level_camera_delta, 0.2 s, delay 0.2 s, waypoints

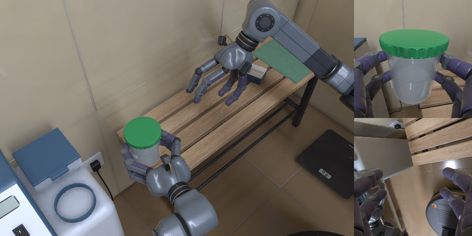R 92 767 717, -47 86 -22, 77 52 38, 110, tips 22 -64 176, 22 64 176, -22 64 176, -22 -64 176. L -97 796 558, -51 14 85, 86 0 51, 77, tips 22 48 175, 22 -48 175, -22 -47 175, -22 48 175. Camera 1528, -1 77 63, 100 1 0

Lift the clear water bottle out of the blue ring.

R467531490495538470500t500500500i500500501m500500501r500500501 L575587591500525500485t500458487i500560476m500560475r500441476
